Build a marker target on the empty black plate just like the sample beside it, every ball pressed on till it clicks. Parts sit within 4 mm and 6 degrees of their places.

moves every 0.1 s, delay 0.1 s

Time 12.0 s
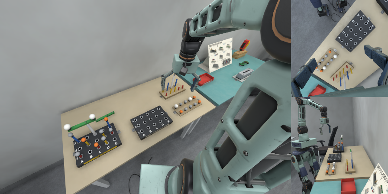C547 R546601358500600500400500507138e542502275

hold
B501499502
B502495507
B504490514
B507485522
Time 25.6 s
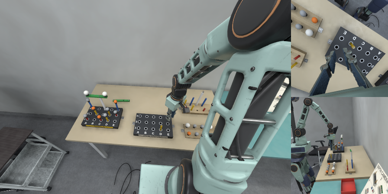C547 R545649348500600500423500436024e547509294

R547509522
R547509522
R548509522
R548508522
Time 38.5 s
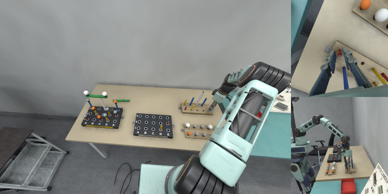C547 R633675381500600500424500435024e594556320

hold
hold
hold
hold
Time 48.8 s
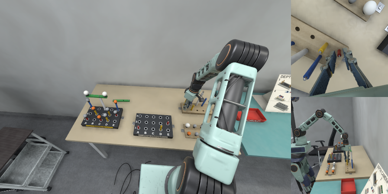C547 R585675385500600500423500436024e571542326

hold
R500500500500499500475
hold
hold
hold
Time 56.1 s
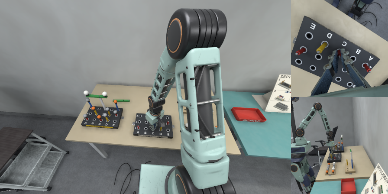C547 R517675342500600500423500436010e528522315

hold
hold
hold
hold
R500498500
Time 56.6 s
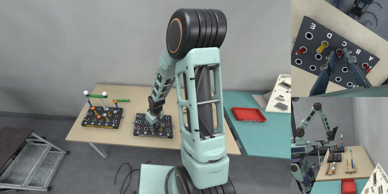C547 R517675342500600500423500436024e528522315

R500494500
R500487500
R501479500
R504473502
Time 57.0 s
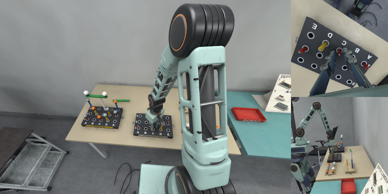C547 R517671342500600500423500436024e529520313

R509470505
R516473509
R525478515
R533486518
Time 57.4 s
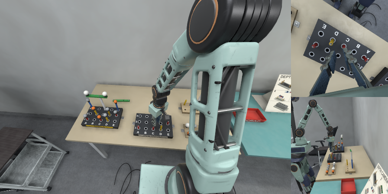C547 R522658345500600500423500436024e535513303

R540494522
R545499524
R546500525
R544500524
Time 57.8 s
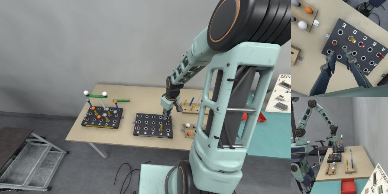C547 R540656354499600500423499436024e544514304

R546500525
R546500525
R545500524
R545500524
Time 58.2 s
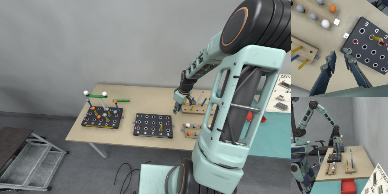C547 R560656365499600499423499436024e555518308

R545500524
R545500525
R545500525
R542501523
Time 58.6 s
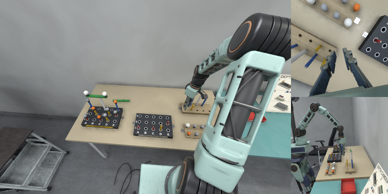C547 R580655375500600499423499436024e565525313

R535503518
R528504515
R519505511
R511505506
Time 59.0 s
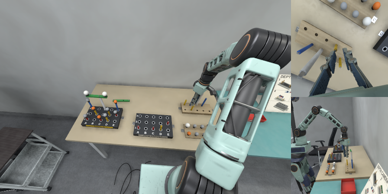C547 R595657383500600499423499436024e572533317

R505504503
R501503501
hold
hold
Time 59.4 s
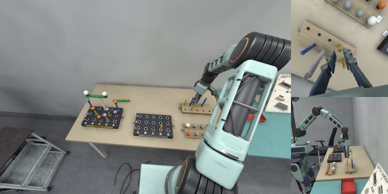C547 R597658384500600500423500436024e574535319

hold
R500506500
R500512500
R500519499
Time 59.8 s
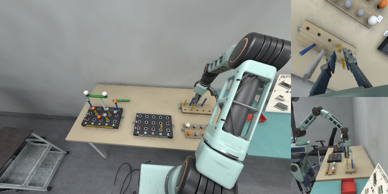C547 R597660384500600500423500436024e574535319

R499521499
R499518500
R500512500
hold
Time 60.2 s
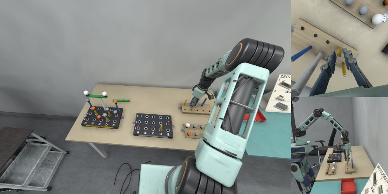C547 R596668384500600500423500436024e575540322

hold
R500500500500500500475
hold
hold
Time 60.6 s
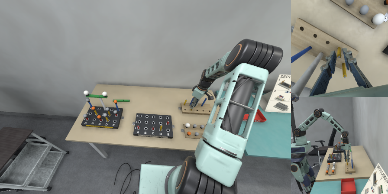C547 R597669384500600500423500436020e576540322

hold
hold
hold
R500499500
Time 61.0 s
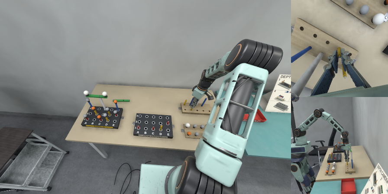C547 R597669384500600500423500436010e575540322

R500495500
R500490500
R500481500
R498473499
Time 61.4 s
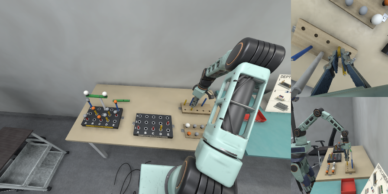C547 R597666384500600500423500436010e575539322

R491470496
R483472492
R473479488
R465489483
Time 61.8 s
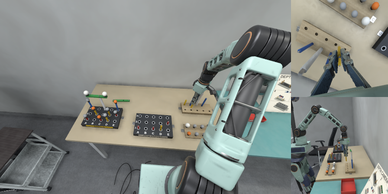C547 R591653381500600500423500436010e571531316

R458498480
R454503478
R452506477
R452506477
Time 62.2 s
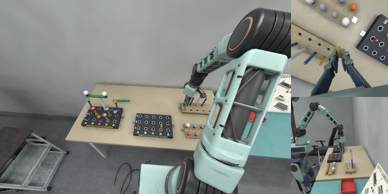C547 R573653373501600500423501436010e562522311

R452506476
R453505476
R453505477
R453506478
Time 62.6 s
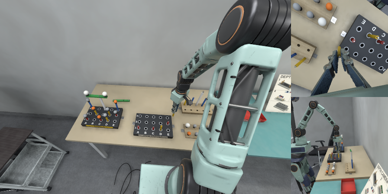C547 R551656362500600500423500436010e552517308

R457508480
R465508483
R475508488
R484507492
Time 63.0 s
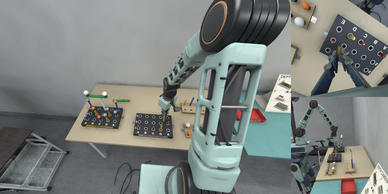C547 R534659355500600500423500436010e543516307

R491506496
R497504498
R500502500
hold
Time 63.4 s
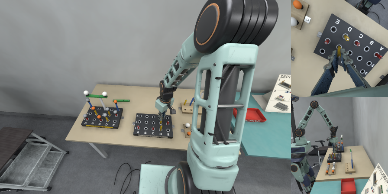C547 R531661353500600500423500436010e540516308

hold
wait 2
R500502501
R500504501
R500505501
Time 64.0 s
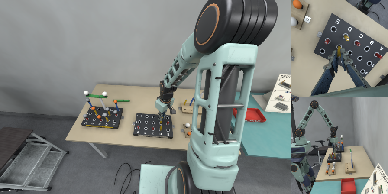C547 R531662353500600500423500436010e541517309

R500505501
R500505500
R500506500
R500506500
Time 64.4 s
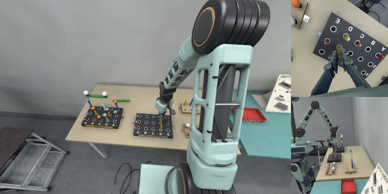C547 R531664353500600500423500436010e540518311

R500506500
R500505500
R500505500
R500505500
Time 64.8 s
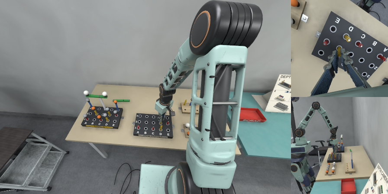C547 R531667353500600500423500436010e540520313

R500505500
R500504500
hold
hold
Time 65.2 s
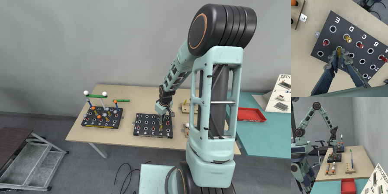C547 R531669353500600500423500436010e540521314

R500500500501500500514
hold
hold
hold
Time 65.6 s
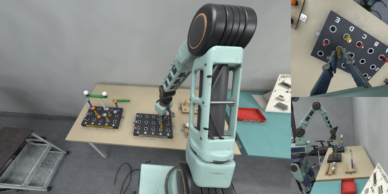C547 R531669353500600501423500436023e540521314

hold
hold
R500498500
R500494500
R500486500
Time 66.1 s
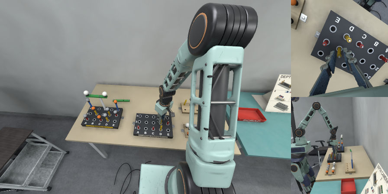C547 R531668353500600501423500436024e540520314

R500476500
R502468502
R506464505
R513468511
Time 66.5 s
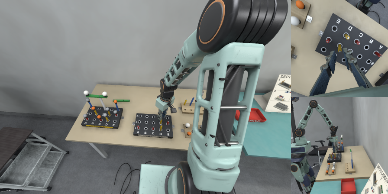C547 R531657354500600501423500436024e541515307

R521477518499500500500
R528490523
R536499529
R541505533
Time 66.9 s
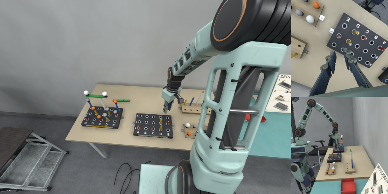C547 R542648362500600500423500436024e545513303

R542507534
R542507534
R542507534
R543507534
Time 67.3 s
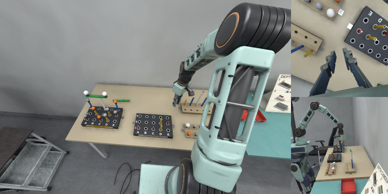C547 R560651377500600499423499436024e554521312

R542508534
R539508532
R534509528
R528509522
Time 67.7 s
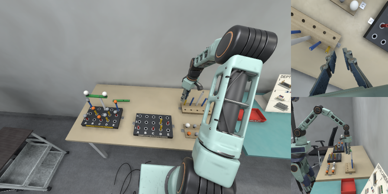C547 R578654391500600499423499436024e563532321

R519508516
R511506510
R505505505
R501503501
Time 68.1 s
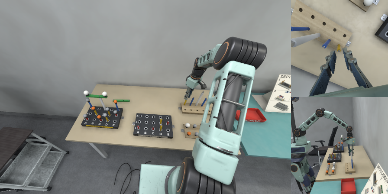C547 R586657397500600499423499436024e568540326

R500501500
hold
hold
R500507500
R499513500
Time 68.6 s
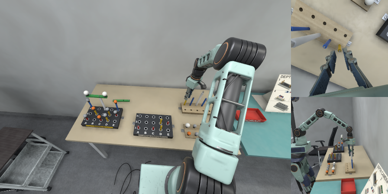C547 R586658397500600500423500436024e568540326

R499520500
R500522500
R500518500
R500512500
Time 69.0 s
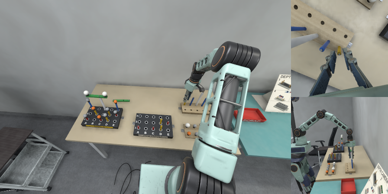C547 R586666397500600500423500436024e569544328

R500505500
hold
hold
R500500500500500500475
hold
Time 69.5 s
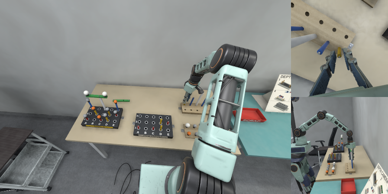C547 R586669397500600500423500436024e569546329

hold
hold
hold
hold
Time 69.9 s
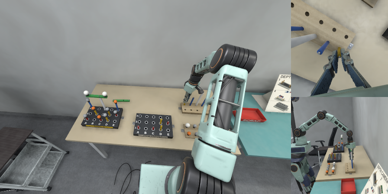C547 R586669397500600500423500436011e569546329

R500497500
R500493500
R500486500
R500478499
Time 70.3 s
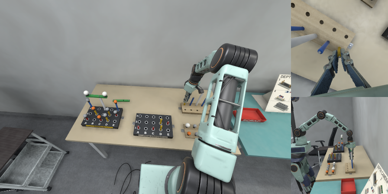C547 R586667397500600500423500436010e569545329

R496472498
R489471495
R481475490
R473481486
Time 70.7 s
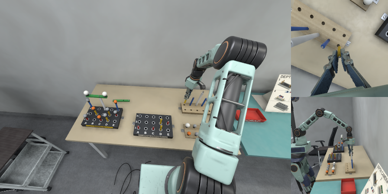C547 R584657396500600500423500436010e567538325

R465491482
R458499478
R455503476
R455504476
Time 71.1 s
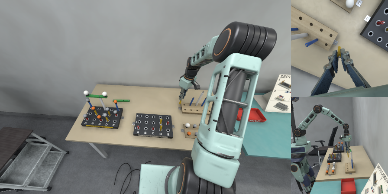C547 R569652389500600500423500436010e559529319

R454505476
R455505476
R454504476
R454504476
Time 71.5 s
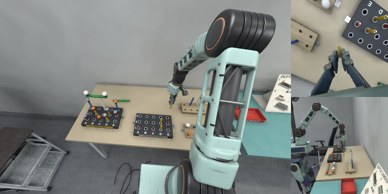C547 R549654378500600500423500436010e550523315

R454504476
R455504476
R455505476
R456505477
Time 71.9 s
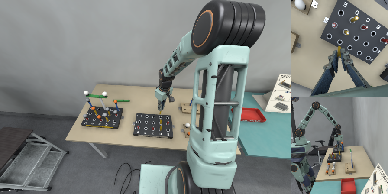C547 R528656368500600500423500436010e540519312

R459505478
R465506481
R473507486
R481507490
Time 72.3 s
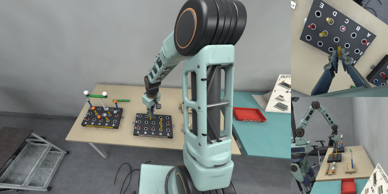C547 R511658358500600500423500436010e530518310

R490506494
R496505497
R499503500
hold
